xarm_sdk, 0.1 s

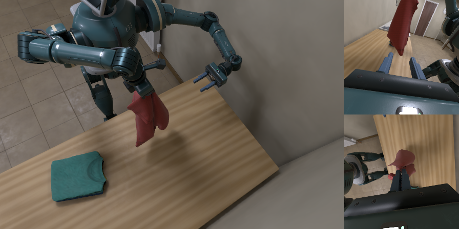R 465 -40 1302, -1 30 -95, 100 1 -1, 3. L 446 246 1099, 2 -98 -17, -100 -2 0, 45. Base. Camera 846 -243 2010, -33 29 -90, 53 85 8
right.set_servo_cartesian([464.7, -40.2, 1302.0, -179.6, -17.4, 90.4])
right.set_gripper_position(26)
left.set_servo_cartesian([445.8, 245.6, 1099.1, 179.4, -80.1, -88.2])
left.set_gripper_position(349)
base.move(0.0, 0.0, 0.0)

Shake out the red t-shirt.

right.set_servo_cartesian([478.3, -41.4, 1243.7, -179.7, -17.6, 90.4])
right.set_gripper_position(40)
left.set_servo_cartesian([446.3, 245.2, 1099.3, 179.3, -80.0, -88.1])
base.move(-0.2, -0.2, 0.0)
